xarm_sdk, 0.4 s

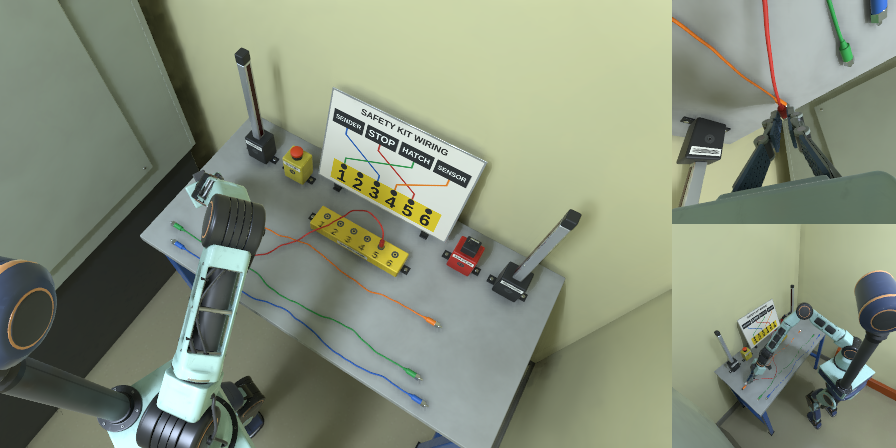R 325 596 902, 6 59 -80, -100 8 -2, 13. Base. Camera 197 -212 2088, 28 37 -89, 81 -58 1
arm.set_servo_cartesian([325.1, 596.0, 901.8, -178.5, 36.6, -93.4])
arm.set_gripper_position(78)
base.move(0.0, 0.0, 0.0)

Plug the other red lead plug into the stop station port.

arm.set_servo_cartesian([367.5, 564.2, 921.1, -176.3, 34.1, -109.3])
arm.set_gripper_position(0)
base.move(0.0, -0.2, 0.0)
